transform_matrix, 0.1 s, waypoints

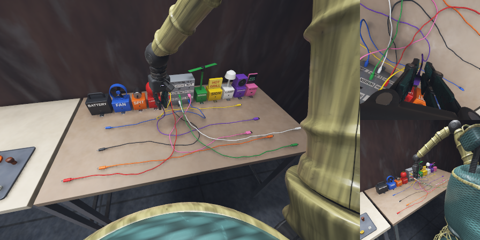R 687 -50 164, 6 2 -100, -24 97 1, 16. Base. Head -13 44. Camera 130 -18 589, 70 -16 -70, -22 -98 0
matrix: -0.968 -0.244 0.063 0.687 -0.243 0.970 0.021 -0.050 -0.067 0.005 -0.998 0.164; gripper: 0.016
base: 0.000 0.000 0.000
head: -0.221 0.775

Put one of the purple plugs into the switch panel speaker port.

matrix: -0.998 0.006 0.070 0.703 0.006 1.000 -0.005 -0.126 -0.070 -0.005 -0.998 0.163; gripper: 0.000
head: -0.221 0.772
